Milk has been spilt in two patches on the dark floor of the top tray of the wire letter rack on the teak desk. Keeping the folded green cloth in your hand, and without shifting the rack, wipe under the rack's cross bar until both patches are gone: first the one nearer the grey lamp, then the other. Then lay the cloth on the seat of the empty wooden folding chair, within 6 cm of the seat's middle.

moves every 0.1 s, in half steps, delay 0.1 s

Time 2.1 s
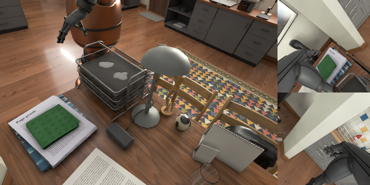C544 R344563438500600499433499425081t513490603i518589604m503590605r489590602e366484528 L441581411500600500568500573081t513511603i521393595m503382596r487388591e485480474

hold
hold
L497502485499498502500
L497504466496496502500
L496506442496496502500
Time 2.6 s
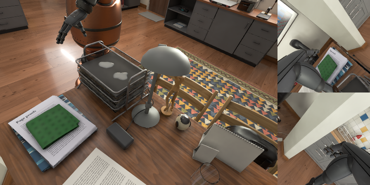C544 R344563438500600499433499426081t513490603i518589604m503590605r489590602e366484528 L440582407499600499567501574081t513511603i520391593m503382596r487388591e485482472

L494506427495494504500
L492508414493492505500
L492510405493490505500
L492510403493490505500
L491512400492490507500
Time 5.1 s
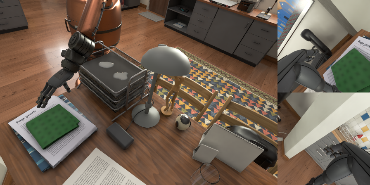C544 R344570438500600499433499426081t513490603i518589604m503590605r489590602e366491527 L435616353490598485553517583081t513511603i520390592m503382596r487388591e466540445

R502546501e501544498 L500546500e500548500
R500544500e501544498 L500544500e500546500
R500540500e500542500 L500542500e500542500
R501542503e500542500 L500542500e500540500
R501540503e499542502 L500540500e500540500
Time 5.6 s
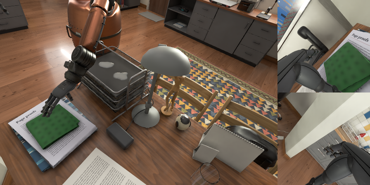C544 R344582438500600499433499426081t513490603i518589604m503590605r489590602e366503527 L435629353490598485553517583081t513511603i520390592m503382596r487388591e466552445

R500542500e500544500 L500542500e500542500
R500542500e500544500 L500540500e500542500
R500536500e499540502 L500534500e502534501
R500520500e500530504 L500520500e502522501
Re500514504
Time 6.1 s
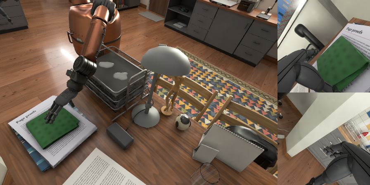C544 R344592438500600499433499426081t513490603i518589604m503590605r489590602e366513528 L435638352490598485553517583081t513511603i520390592m503382596r487388591e466562445

hold
hold
hold
hold
L501502503
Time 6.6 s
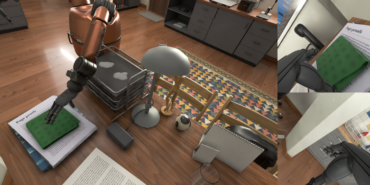C544 R344592438500600499433499426081t513490603i518589604m503590605r489590602e366514528 L435638353490598485553517583081t513511603i520389592m503382596r487388591e466562445

L499506502
L498508499
L496510500500498500500
L497510501
L497510501
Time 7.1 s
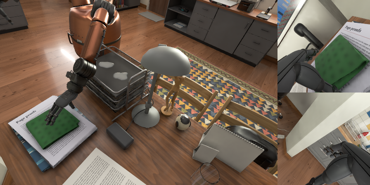C544 R344592438500600499433499426081t513490603i518589604m503590605r489590602e366514528 L435640353491598485552517583081t513511603i520389592m503382596r487388591e466564445

L498510499
L498508499
L500510500
L500510500
L500510500
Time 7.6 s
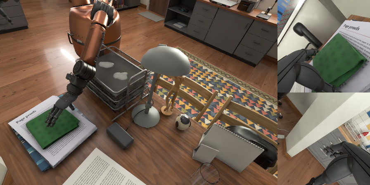C544 R344592438500600499433499426081t513490603i518589604m503590605r489590602e366514528 L434643352491598485552517583081t513511603i520389592m503382596r487388591e465566445

L500508500
L499510502
L499510502
L500510500
L502512501
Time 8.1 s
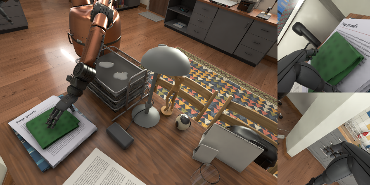C544 R344592438500600499433499426081t513490603i518589604m503590605r489590602e366514528 L434646352491598485552517583081t513511603i520389592m503382596r487388591e464569445

L500500500
hold
L500500500
hold
hold
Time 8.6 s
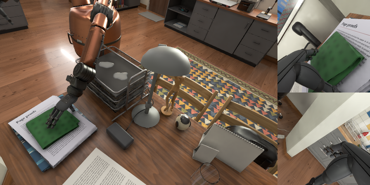C544 R344592438500600499433499425081t513490603i518589604m503590605r489590602e366514528 L434645352491599486552517583081t513511603i520389592m503382596r487388591e464569445

hold
L495496493497498501500i498512508m500526509r502516509
L490490485i497521512m500526510
L487482486494500503500m500519506r502516508
L492476491493500505500i499509504m500508501r501510504
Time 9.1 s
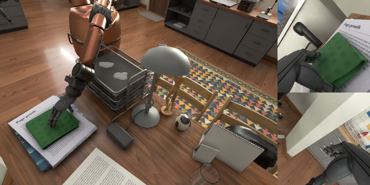C544 R344592438500600499433499426081t513490603i518589604m503590605r489590602e366514528 L432644350490598483552520583081t513511603i518410604m503407605r489404600e463570445

L495474493493500505500
L494474494491500504500
L494474494490500506500
L494474494492500507500
L495474493493500505500
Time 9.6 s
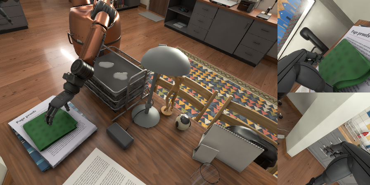C544 R344592438500600499433499426081t513490603i518589604m503590605r489590602e366514528 L431637348485596476550529582081t513511603i517412605m503410605r489410602e467567445

L492474491493500505500
L491478492493500505500
L492478491490500506500
L490478490490500506500
L489482487493500505500
